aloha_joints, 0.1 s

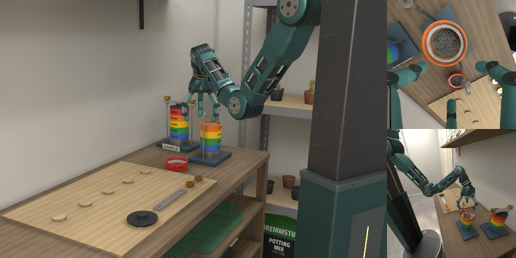R joints -5 29 99 -22 -94 -152, 561 1 182, 0 0 -100, -86 52 0, 91, tips 0 -54 152, 47 27 152, -46 27 152. Torso joints 787. Base. Camera -692 769 509, 83 -49 -25, -50 -86 2
[-0.090, 0.499, 1.735, -0.392, -1.632, -2.654, 0.61, 0.000, -0.054, 0.152, 0.047, 0.027, 0.152, -0.046, 0.027, 0.152, 0.787, 0.000, 0.000, 0.000]

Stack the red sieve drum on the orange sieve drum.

[-0.193, 0.486, 1.692, -0.502, -1.655, -2.479, 0.62, 0.000, -0.054, 0.152, 0.047, 0.027, 0.152, -0.046, 0.027, 0.152, 0.787, 0.000, 0.000, 0.000]
